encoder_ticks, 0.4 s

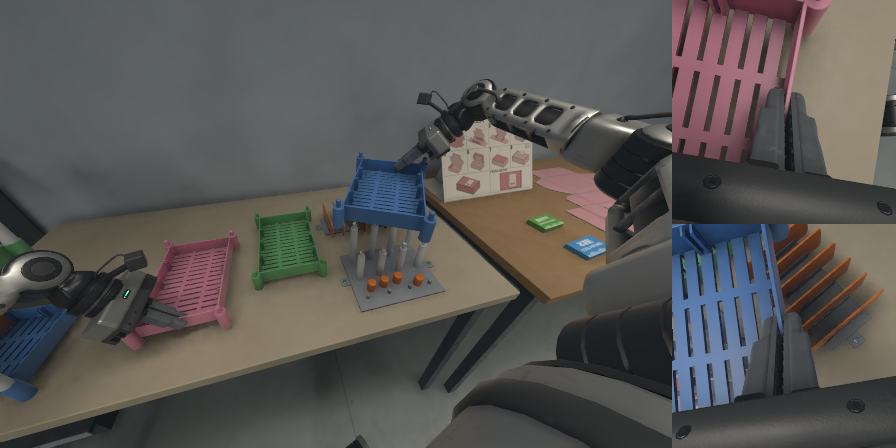R joints 109 76 -104 67 -52 71 -58, 518 -472 236, 48 47 -74, 71 -71 0, 3. L joints 76 39 -91 80 115 -66 106, 478 106 47, -15 -55 -82, -96 27 0, 3. Torso joints 342. Base. Head -30 37. Camera 115 -44 469, 69 -40 -61, -50 -86 0
3289,2910,861,2812,1451,2859,1385,3,2916,2492,1012,2958,3359,1299,3252,3,342,0,0,2048,1704,2472

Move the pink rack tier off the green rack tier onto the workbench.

3289,2908,862,2808,1455,2864,1385,0,2901,2486,1011,2946,3354,1308,3240,16,343,0,0,2048,1704,2472
